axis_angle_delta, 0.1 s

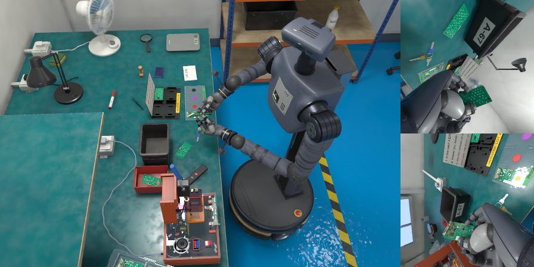R 409 -213 201, 75 66 -1, 40 -47 -79, 18, tips 16 24 124, 15 70 126, 7 43 67, -10 40 59, -21 40 54. L 418 -191 192, 41 -69 60, -41 45 79, 19, tips 16 -23 124, 15 -70 125, 7 -45 63, -10 -43 56, -22 -42 51. Base. Camera 760 838 1542, -19 -56 -81, -95 32 0

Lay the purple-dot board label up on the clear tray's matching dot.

right position: 0.0 0.0 0.0; gripper: 0.2; thumb: 0.0 1.1 -0.3; index: 0.1 -1.2 -0.3; middle: 0.0 0.0 -0.4; ring: 0.0 0.1 -0.3; little: 0.0 0.1 -0.2
left position: 0.0 0.0 0.0; rotation: 0.97 -0.24 -0.03 0.1; gripper: 0.4; thumb: 0.0 -0.5 -0.1; index: 0.1 0.5 -0.1; middle: 0.0 0.1 0.2; ring: -0.1 0.0 0.2; little: 0.0 0.1 0.1
base: 0.0 0.0 0.0
